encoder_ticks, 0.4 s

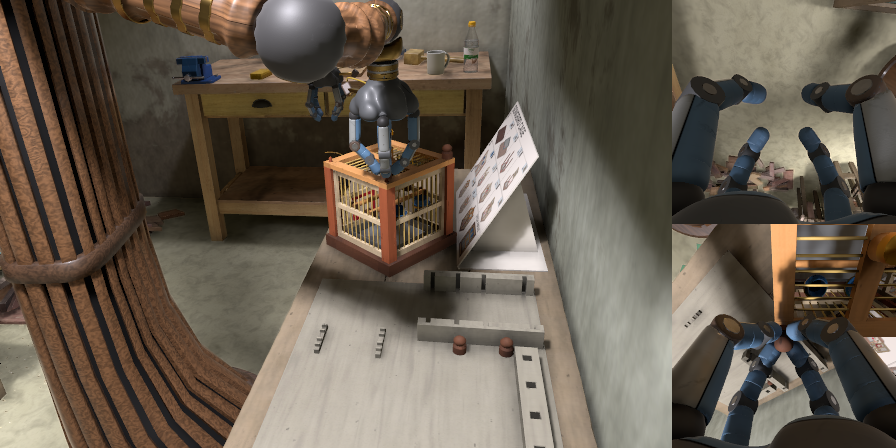R joints 29 76 -99 110 73 -87 84, 579 -9 254, 0 -1 -100, 100 -4 0, 15, tips 0 -17 177, 17 0 178, 0 17 178, -17 0 178. L joints 41 64 85 52 -66 -78 38, 367 940 107, -1 0 -100, 67 -74 -1, 60, tips 0 40 179, 40 0 179, 0 -40 178, -40 0 178. Torso joints 494. Camera 584 -1123 673, -9 89 -44, 100 7 -7
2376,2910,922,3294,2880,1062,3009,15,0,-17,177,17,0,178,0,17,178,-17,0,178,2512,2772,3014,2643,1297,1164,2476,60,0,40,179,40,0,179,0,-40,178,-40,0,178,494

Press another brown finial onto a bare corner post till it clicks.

2376,2901,914,3288,2869,1068,3006,1,0,11,157,-26,0,144,0,-24,144,25,0,144,2512,2772,3014,2642,1297,1164,2477,60,0,40,178,40,0,179,0,-40,178,-40,0,178,494
